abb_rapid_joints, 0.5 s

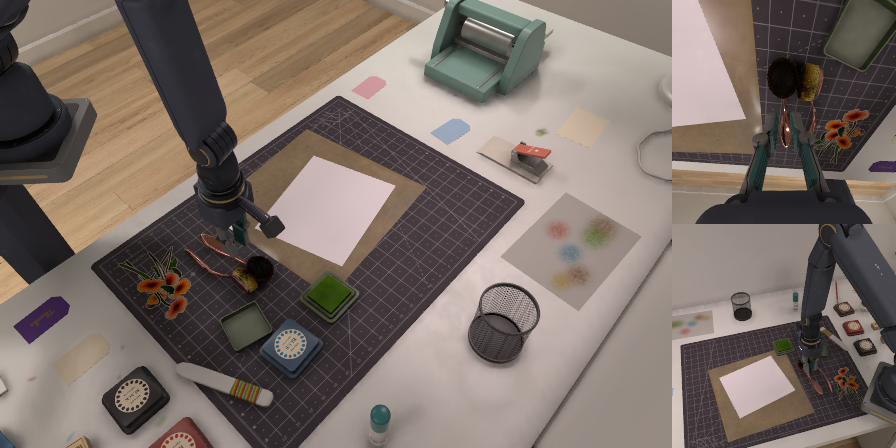R joints 17 46 -1 127 12 10 7, 395 -85 63, -6 4 -100, -58 -81 0, 16. Camera 569 -582 728, -1 62 -78, 100 -3 -3
MoveAbsJ [16.7,46.2,-1.1,127.3,11.7,10.5,6.6], vmax, fine, tool0;
g_MoveTo 15.9;

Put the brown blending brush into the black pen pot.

MoveAbsJ [17.9,54.1,0.2,124.3,11.8,5.6,6.1], vmax, fine, tool0;
